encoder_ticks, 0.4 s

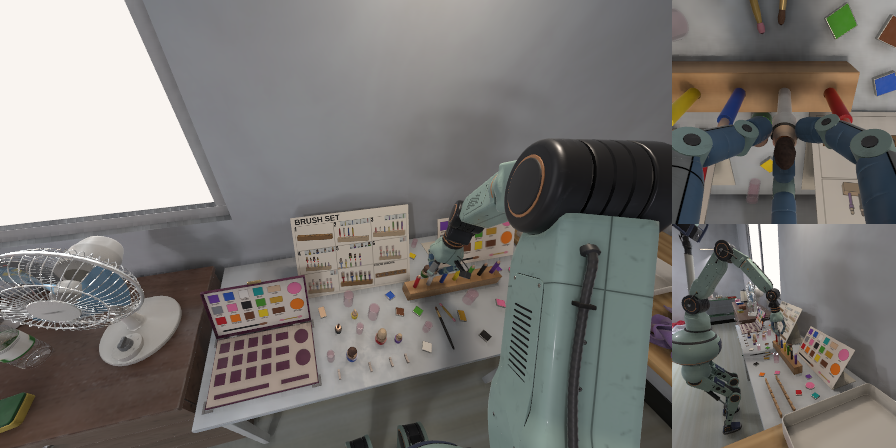R joints 27 28 104 10 37 -95, 440 -226 111, 8 0 -100, 50 87 4, 21, tips 0 -19 146, 15 10 146, -16 9 146. Torso joints 255. Base. Camera 56 193 730, 73 -15 -67, -20 -98 0
2358,2366,3227,2164,2464,971,21,0,-19,146,15,10,146,-16,9,146,255,0,0,2048

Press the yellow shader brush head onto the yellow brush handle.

2360,2342,3223,2158,2491,976,26,0,-21,146,17,10,146,-17,11,146,255,0,0,2048
